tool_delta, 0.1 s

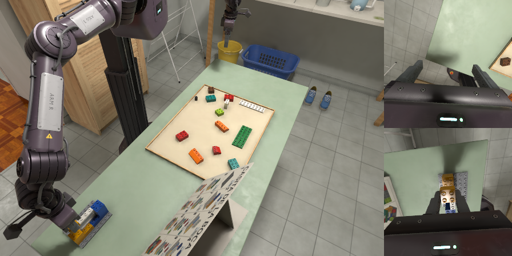R -343 690 251, 1 100 1, -85 0 53, 31. L 203 617 1227, 0 100 0, -22 0 -97, 110. Base. Camera 795, 1 74 68, 100 -1 0

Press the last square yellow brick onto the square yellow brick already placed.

R512500508500501500470 L500500500500500500500 B500500500
